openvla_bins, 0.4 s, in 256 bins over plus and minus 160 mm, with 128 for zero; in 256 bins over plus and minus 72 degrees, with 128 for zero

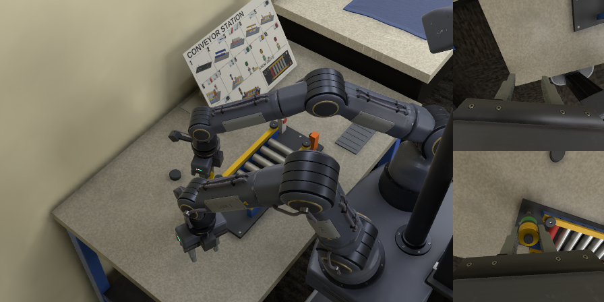R -52 74 1619, 3 64 77, 28 -74 60, 35. L -54 241 1398, 3 63 77, 88 -38 28, 48. Base. Camera 1447, -3 -63 -77

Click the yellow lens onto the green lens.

127 126 125 128 128 128 1 128 128 128 128 128 128 111 128 128 128
